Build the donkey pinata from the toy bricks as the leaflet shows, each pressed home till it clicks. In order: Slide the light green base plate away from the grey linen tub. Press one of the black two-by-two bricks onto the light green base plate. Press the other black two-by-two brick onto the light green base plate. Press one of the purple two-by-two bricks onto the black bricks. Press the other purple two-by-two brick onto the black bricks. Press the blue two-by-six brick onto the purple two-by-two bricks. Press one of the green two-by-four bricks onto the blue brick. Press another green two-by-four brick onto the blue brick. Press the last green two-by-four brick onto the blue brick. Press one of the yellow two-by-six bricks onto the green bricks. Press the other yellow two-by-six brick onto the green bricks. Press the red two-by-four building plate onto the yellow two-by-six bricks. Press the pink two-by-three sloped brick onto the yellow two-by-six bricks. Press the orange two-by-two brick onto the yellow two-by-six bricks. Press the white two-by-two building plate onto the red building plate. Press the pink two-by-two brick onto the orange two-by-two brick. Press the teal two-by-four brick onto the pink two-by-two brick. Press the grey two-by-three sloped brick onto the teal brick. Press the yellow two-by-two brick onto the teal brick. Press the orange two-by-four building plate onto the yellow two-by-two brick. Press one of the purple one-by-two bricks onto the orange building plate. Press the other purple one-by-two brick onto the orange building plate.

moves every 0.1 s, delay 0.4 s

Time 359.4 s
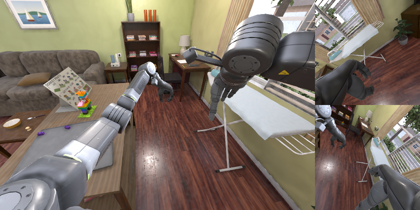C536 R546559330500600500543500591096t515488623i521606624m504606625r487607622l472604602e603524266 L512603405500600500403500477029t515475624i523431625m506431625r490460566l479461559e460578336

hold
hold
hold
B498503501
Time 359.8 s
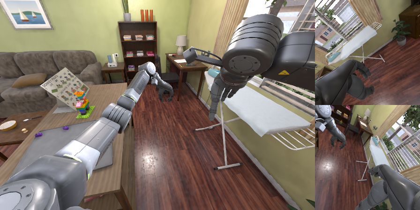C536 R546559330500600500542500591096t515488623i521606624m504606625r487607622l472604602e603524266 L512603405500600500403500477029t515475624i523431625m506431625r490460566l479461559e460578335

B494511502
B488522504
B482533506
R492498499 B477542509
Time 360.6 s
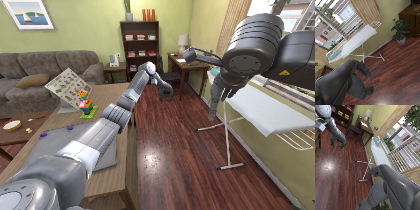C536 R545559329499600500543501591096t515488623i521606624m504606625r487607622l472604602e599523265 L511603405500600500403500477029t515475624i523431625m506431625r490460566l479461559e456579335

B468558512
B470554512
B473548510
L506502498 B478539508
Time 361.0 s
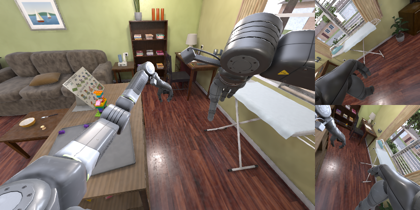C536 R544560328499600499543501590096t515488623i521606624m504606625r487607622l472604602e595523263 L509604404499600500403499477029t515475624i523431625m506431625r490460566l479461559e452580332

B483531508
B489520505
B496509502
L494505508
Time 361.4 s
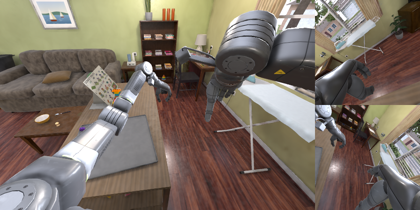C536 R543558328501600500542499591096t515488623i521606624m504606625r487607622l472604602e599522265 L508603404501600500403501477029t515475624i523431625m506431625r490460566l479461559e455581334

hold
L503499498
hold
hold
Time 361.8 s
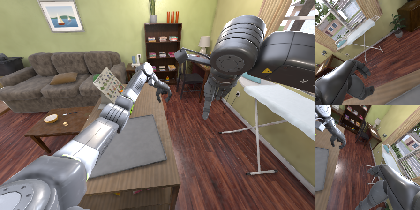C535 R542559332500600500543500590096t515488623i521606624m504606625r487607622l472604602e593524272 L507603407501600500403501477029t515475624i523431625m506431625r490460566l479461559e453579338

hold
hold
hold
hold
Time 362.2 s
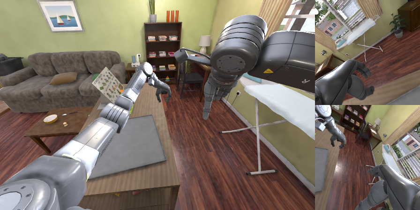C535 R541559332500600500543500590096t515488623i521606624m504606625r487607622l472604602e591523271 L507603407500600500403500477029t515475624i523431625m506431625r490460566l479461559e451579338

hold
R498500499 L490503499500499500500
L479507500500498500500
L464512500500493500500
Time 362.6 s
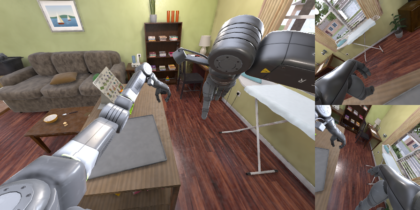C535 R541559332500600500543500591096t515488623i521606624m504606625r487607622l472604602e592523271 L506603407500600500403500477029t515475624i523431625m506431625r490460566l479461559e452579338

L455515500500489499500
L448519499500484500500
L445519499500481500500
L444519499500479500500
